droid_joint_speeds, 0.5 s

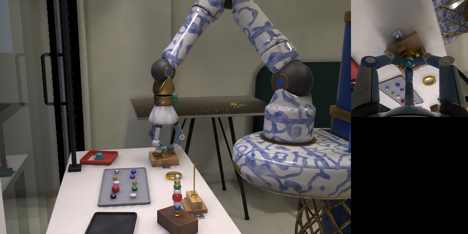R joints 61 37 50 124 -47 40 -100, 410 -127 39, 0 -1 -100, -52 86 0, 22, tips 0 -21 133, 16 8 133, -16 8 133. Torso joints 509. Base. Camera 550 915 385, -16 -96 -22, -99 17 0

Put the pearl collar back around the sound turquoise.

[0.00, 0.00, 0.00, 0.00, 0.00, 0.00, 0.00, 0.80, 0.000, -0.014, 0.004, 0.017, 0.011, 0.004, -0.019, 0.009, 0.006, 0.000, 0.000, 0.000, 0.000]
